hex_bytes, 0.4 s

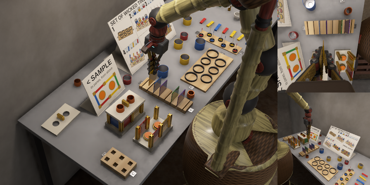R 95 1183 1221, -2 100 -3, 81 0 -59, 2. Base. Camera 1398, 2 74 68, 100 -2 0

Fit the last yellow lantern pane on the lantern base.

46BA9A84980C76D802FFF800800800
